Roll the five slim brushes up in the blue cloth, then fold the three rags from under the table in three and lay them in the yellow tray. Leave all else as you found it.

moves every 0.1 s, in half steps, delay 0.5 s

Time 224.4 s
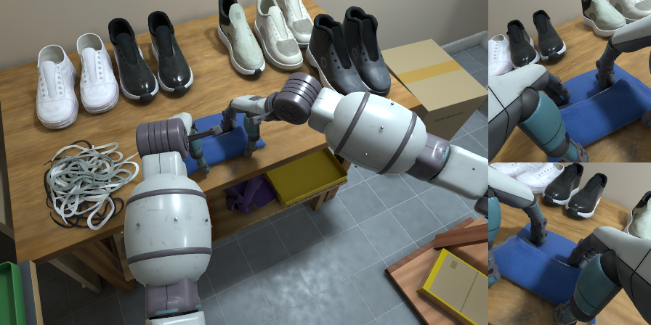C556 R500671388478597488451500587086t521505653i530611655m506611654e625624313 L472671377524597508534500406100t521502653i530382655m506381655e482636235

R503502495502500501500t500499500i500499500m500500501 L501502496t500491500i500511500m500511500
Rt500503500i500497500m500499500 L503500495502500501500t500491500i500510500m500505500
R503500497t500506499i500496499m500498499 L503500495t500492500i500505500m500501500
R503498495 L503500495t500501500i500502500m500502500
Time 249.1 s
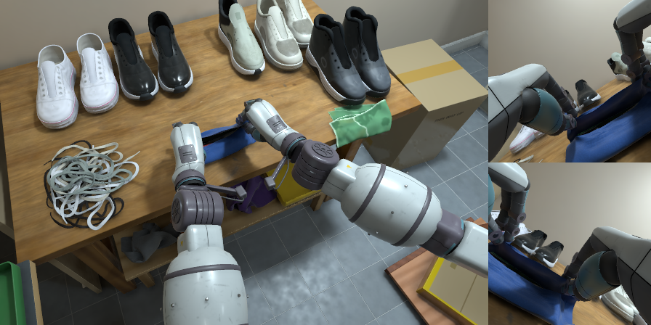C556 R504661394461569560463428558000t521547654i530564655m505560654e632645283 L467661377480570569520572433000t521447653i530432655m506441654e497650209

R501500498 L501500498501500502500
R502500493502500501500 L503500495502500501500
R503502491 L503502491
R505502488502500501500 L505500488502500501500
R507502489502500501500 L505500488504500501500
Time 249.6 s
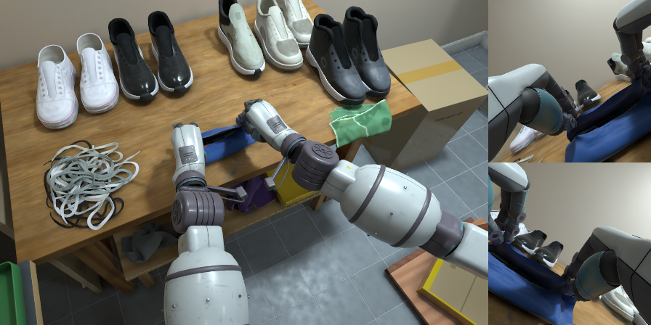C556 R504661394461569561463428558000t521547654i530564655m505560654e632645283 L467661377480570569520572433000t521447653i530432655m506441654e497650209

R507502488505500503500 L507502488504500501500
R505500490 L507502488504498501500
R505502488502500501500 L505500488505498503500
R505502490503502503500 L507500488
